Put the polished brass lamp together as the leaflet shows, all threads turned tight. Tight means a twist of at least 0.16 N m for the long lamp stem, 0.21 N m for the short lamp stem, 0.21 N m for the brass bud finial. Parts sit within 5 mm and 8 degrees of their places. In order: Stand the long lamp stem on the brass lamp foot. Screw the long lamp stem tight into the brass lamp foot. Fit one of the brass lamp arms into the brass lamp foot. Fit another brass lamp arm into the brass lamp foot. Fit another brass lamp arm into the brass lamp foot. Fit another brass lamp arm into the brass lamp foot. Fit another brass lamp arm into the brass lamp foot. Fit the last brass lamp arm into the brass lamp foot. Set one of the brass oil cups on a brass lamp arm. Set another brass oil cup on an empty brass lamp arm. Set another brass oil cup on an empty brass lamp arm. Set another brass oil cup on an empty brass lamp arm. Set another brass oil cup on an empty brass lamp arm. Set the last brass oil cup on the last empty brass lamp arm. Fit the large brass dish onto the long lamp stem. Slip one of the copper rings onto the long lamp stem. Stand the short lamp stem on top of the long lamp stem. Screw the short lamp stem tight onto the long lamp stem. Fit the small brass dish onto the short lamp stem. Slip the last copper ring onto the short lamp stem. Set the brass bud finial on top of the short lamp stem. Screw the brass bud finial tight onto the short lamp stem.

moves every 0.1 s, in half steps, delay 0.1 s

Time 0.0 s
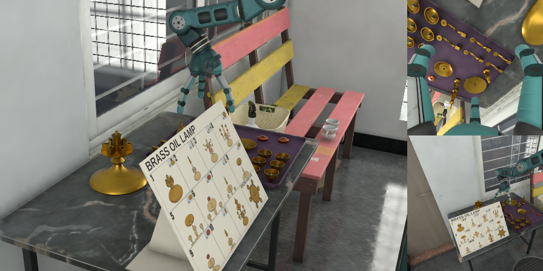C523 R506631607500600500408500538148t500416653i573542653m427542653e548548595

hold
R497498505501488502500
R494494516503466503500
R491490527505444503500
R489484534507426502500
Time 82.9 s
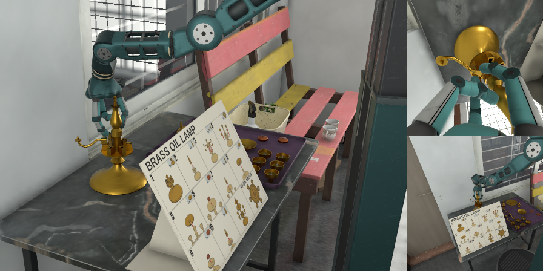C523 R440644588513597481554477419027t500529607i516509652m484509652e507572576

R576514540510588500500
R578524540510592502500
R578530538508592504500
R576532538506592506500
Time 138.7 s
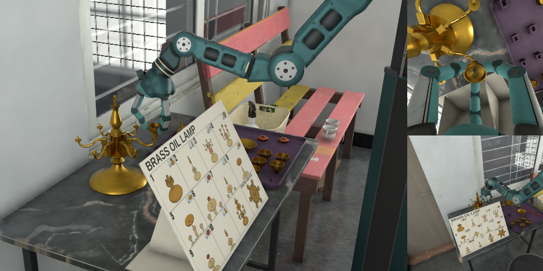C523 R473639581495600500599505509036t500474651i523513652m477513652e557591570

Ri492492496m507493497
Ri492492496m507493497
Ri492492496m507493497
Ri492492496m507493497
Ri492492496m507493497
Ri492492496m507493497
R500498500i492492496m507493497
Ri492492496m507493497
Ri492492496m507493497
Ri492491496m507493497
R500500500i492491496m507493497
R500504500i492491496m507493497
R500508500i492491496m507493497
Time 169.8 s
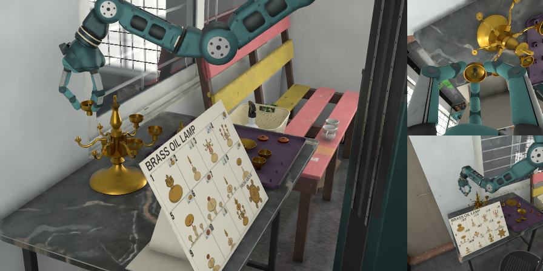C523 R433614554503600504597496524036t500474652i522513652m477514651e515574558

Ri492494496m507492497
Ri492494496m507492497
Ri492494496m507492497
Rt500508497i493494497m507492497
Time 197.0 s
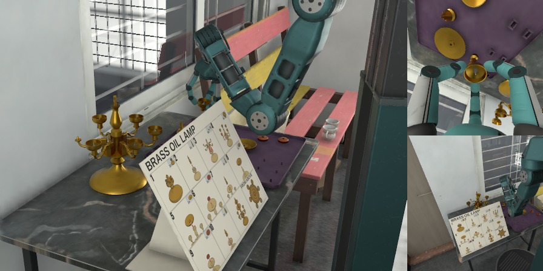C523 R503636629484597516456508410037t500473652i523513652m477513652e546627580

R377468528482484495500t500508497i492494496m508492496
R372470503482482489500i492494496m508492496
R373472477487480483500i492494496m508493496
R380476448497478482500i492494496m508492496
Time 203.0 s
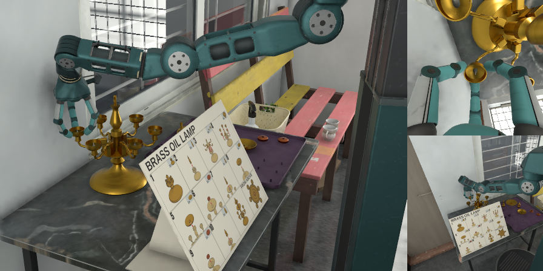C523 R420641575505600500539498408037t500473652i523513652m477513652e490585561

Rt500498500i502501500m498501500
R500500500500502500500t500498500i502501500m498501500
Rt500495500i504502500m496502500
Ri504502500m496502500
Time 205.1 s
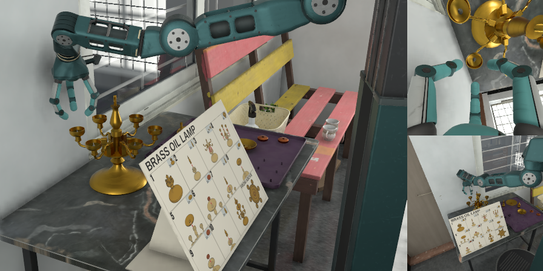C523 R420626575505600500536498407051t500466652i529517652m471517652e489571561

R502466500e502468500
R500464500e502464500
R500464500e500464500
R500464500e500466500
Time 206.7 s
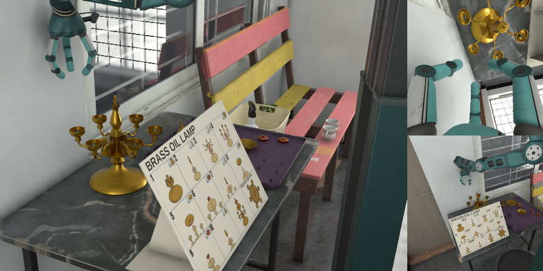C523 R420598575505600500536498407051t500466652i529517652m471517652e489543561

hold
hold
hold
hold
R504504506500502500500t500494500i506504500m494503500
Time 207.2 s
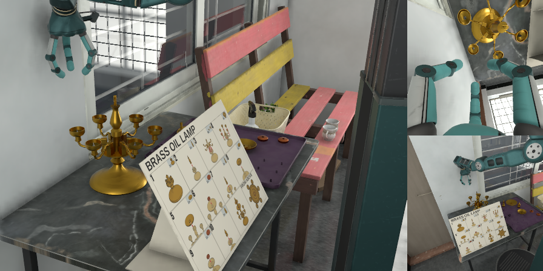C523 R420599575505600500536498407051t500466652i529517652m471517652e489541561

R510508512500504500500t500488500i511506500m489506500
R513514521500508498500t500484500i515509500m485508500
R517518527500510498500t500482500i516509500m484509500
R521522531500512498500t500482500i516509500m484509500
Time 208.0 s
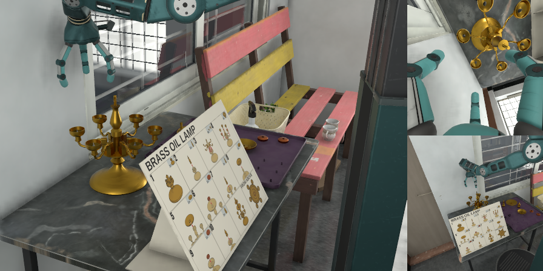C523 R428607586506600500523498403124t500429652i560535653m440535653e494552566

R532530543500512500500
R532530543500512500500t500499500
R530530543500512500500t500501500
R531530541500510500500
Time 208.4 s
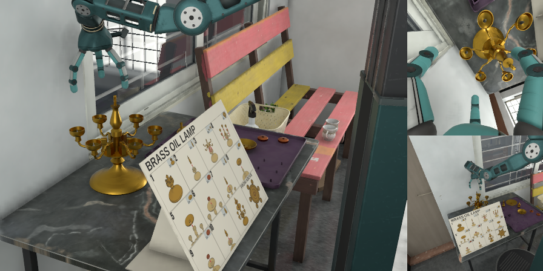C523 R435613595507600499513498401138t500422652i566538653m433538653e498561571

R533530541500510500500
R533530541500508500500
R533530541500508500500
R533532541502506502500
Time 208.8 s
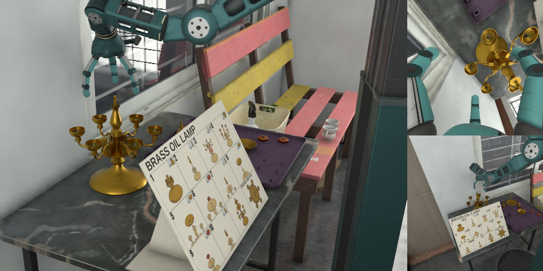C523 R441620604506600499506498400138t500423652i567538653m433538653e503567575

R531532539502506502500
R531532539500504500500
R531532539500504500500
R531532539500504500500
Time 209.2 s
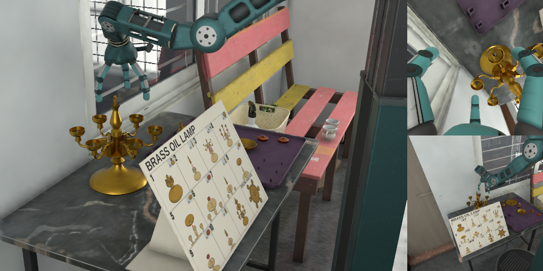C523 R448627613505600499502498400138t500423652i567538653m433538653e509573579

R531534539
R529534535500502502500
R525534531
R517532523
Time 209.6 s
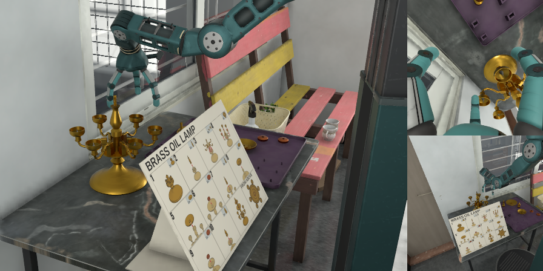C523 R455634621505600498500498400138t500423652i567538653m433538653e514578583

R511532514
R506528506
R502522502
R500512500500502500500
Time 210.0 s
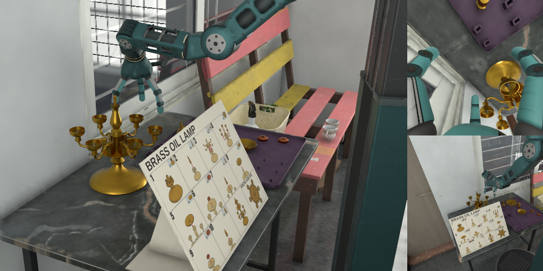C523 R457641624505600498500498400138t500423652i567538653m433538653e516579584

hold
hold
hold
B500500497
B498500486
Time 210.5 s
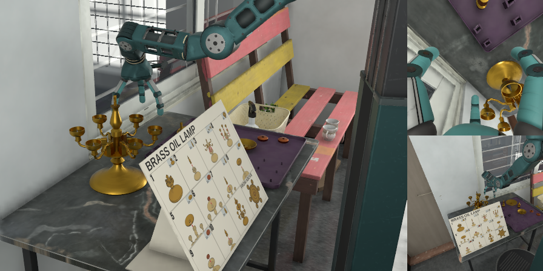C523 R457641624505600498499498400138t500423652i567538653m433538653e516579584

B497500471
R504500502 B495500456
R504498504 B494500445
B493500436
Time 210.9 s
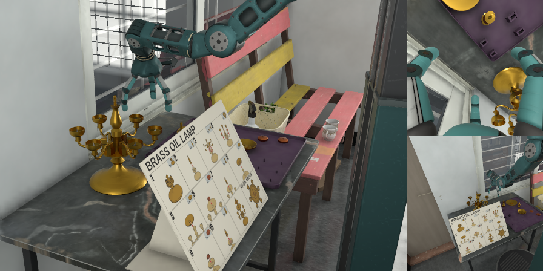C523 R465642637505600498489498401138t500423652i567538653m433538653e519579590

B492500430
R500500500 B492501427
B493501429
B493501434
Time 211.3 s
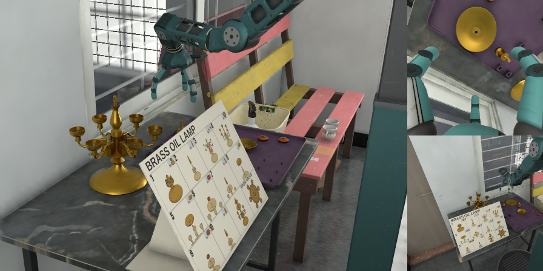C523 R487641661504600497469498405138t500423652i567538653m433538653e530579604

B494500442
B495500453
B496500466
R497500497 B498500481
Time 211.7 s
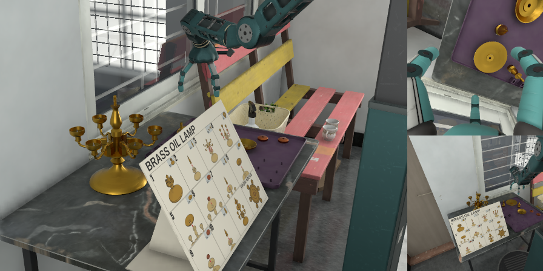C523 R507641677503600496454498411138t500423652i567538653m433538653e541579614

hold
hold
hold
hold
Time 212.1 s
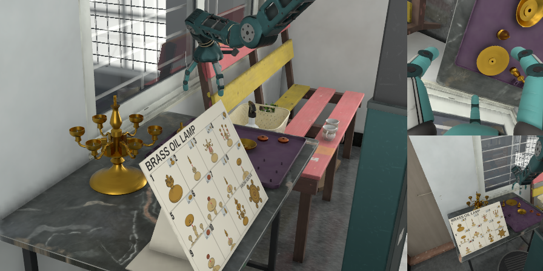C523 R510641678503600496452498412138t500423652i567538653m433538653e543579615

hold
R493514486500488500500
R482532469501474502500
R471552450501460502500
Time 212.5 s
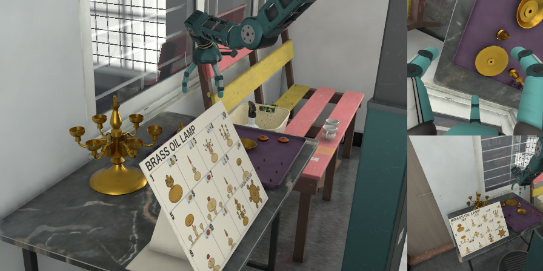C523 R509644676503600496457498410138t500423652i567538653m433538653e543580614

R463564438502450504500
R466574434503448505500
R471574441504454507500
R481566461503470505500
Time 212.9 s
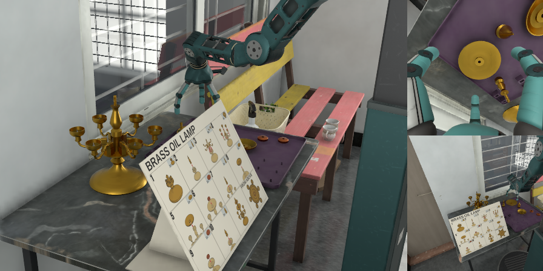C523 R501658663502600499492499400138t500423652i567538653m433538653e546588604

R491554482502486504500
R497532495
hold
R500500500500500500500
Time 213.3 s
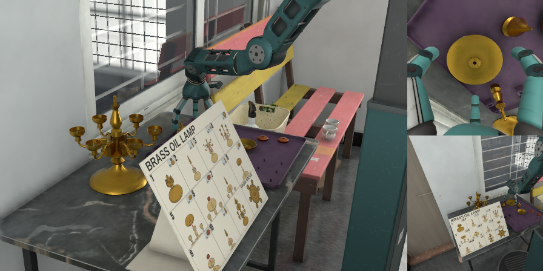C523 R499667659500600500502500400138t500423652i567538653m433538653e547590601

hold
hold
R501508502
R501518502
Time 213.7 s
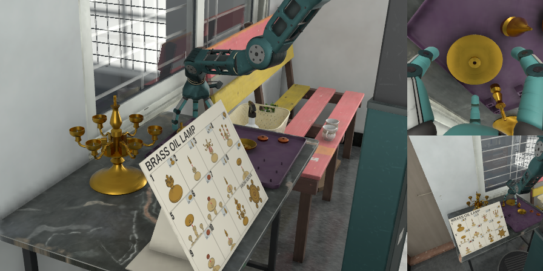C523 R499667659500600500502500400138t500423652i567538653m433538653e547590601

R498526501
R498530501
R500526500
R502520499
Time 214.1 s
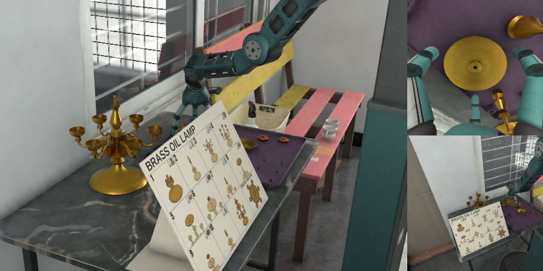C523 R499673660500600500502500400138t500423652i567538653m433538653e545588603

R500510500
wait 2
Rt500503500i498499500m502499500
Rt500509500i493496500m507496500
Rt500512500i490494500m510494500
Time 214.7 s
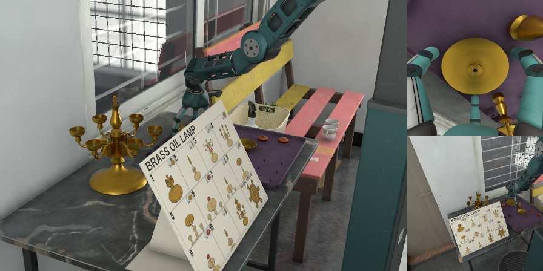C523 R499675660500600500502500400137t500423652i566538653m434538653e544586604

Rt500510500i490494500m510495500
Rt500506500i490494500m510494500
Rt500501501i491495501m509495501
Rt500517502i472484499m528484499
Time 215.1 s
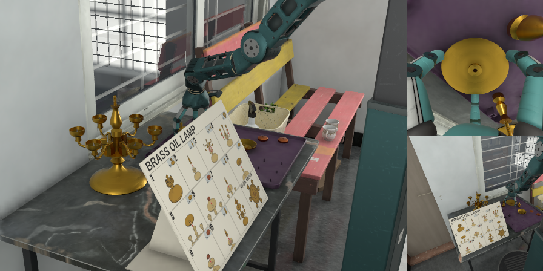C523 R499675660500600500502500400118t500433652i558534652m442534652e544587604

Rt500533499i455474492m545474492
Rt500538497i451471489m549471489
hold
hold
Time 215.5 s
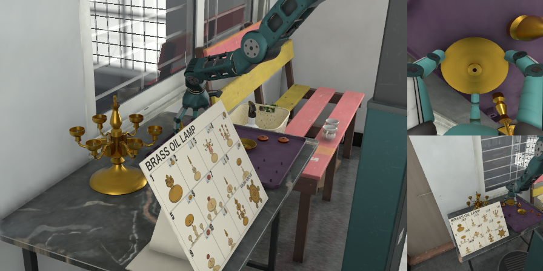C523 R499675660500600500502500400114t500434653i556532653m444533653e544587604

Rm548471489
Rm548471489
R498498501
R496482500
R488462499
R469434491497498499500
R446410482497496499500i452471489m548471489
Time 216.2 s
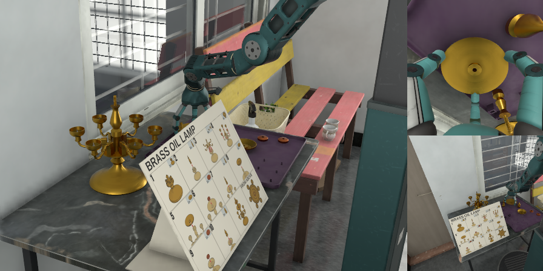C523 R498671660500600500502500400114t500434653i556532653m444533653e545588602

R433398468498488496500i452471489m548471489
R428400453497482495500i452471489m548471489
R429410432496476493500i452471489m548470489
R435420414496472493500i452471489m548470489
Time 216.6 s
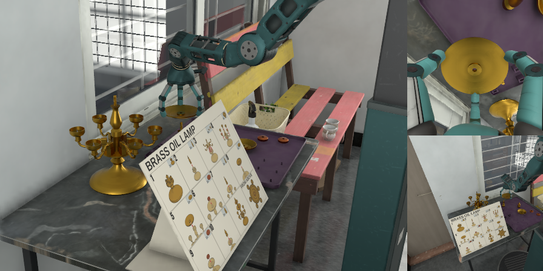C523 R485651653502600498510498400114t500434653i556532653m444533653e540586599

R442424401497470495500i453471489m548470489
R447424397496470497500i453471489m548470489
R452426394497468499500i453470489m548470489
R457426394498466501500i453470489m548470489
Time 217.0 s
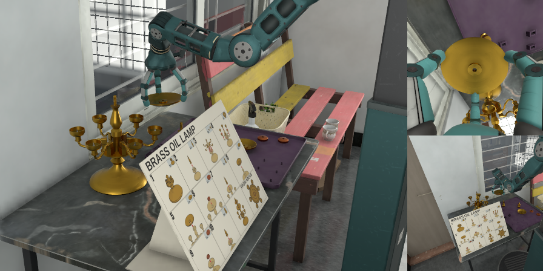C523 R473634633507600498531496405114t500434653i556532653m444533653e534586591

R460428392498464501500i453470489m548470489
R460430391497462504500i453470489m547470489
R461432390498458505500i453470489m547469489
R462434387498456505500i453470489m547469489
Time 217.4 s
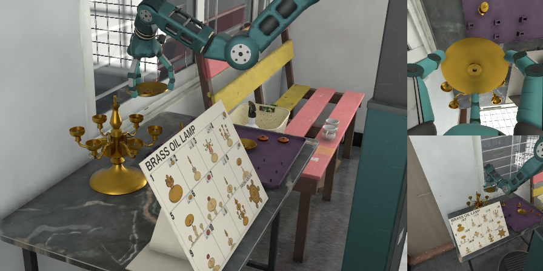C523 R463619609506600499555496417114t500434653i556532653m444533653e530585582

R462440383500454504500i453470489m547469489
R461450381500452504500i453470489m547469489
R461462379497450504500i453470489m547469489
R463474384497452504500i453470489m547469489
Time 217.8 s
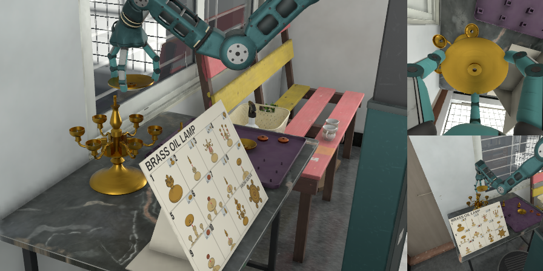C523 R455607584502600501581499441114t500434653i556532653m444533653e525582572

R474500415499464503500i453469489m547469489
R486520449499478503500i453469489m547469489
R494520478498490501500i453469489m547468489
Ri453469489m547468489
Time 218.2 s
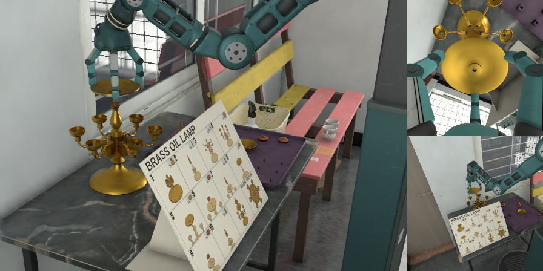C523 R449606565501600501594500465114t500434653i556532653m444533653e523579564

Ri453469489m547468489
Ri453469489m547468489
R500500504i453469489m547468489
R497502521i453469489m547468489
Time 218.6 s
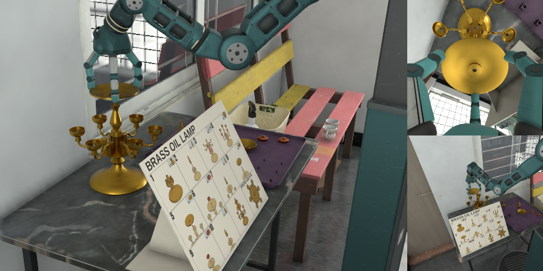C523 R449607564500600500594500466114t500434653i556532653m444533653e523580564

R494506543i453469489m547468489
R492508555i454468489m547468489
R490508556i454468489m547467489
R492508542i454468489m546467489
